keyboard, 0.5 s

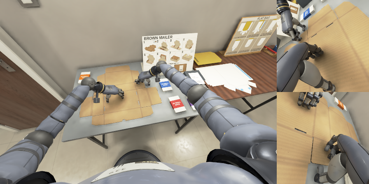R 32 630 533, -7 100 1, -99 -7 12, 26, tips 17 18 106, 16 75 107, 6 43 74, -10 40 66, -21 39 59. L -162 611 386, -1 100 1, -93 0 -36, 88, tips 15 6 125, 21 -99 125, 5 -97 124, -12 -100 122, -27 -98 106. Base. Head -6 54. Camera 628, 0 81 59, 100 0 0

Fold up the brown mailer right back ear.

R> a9 s2 thumb 1 0 0 L> f1 z3 middle -1 -2 1
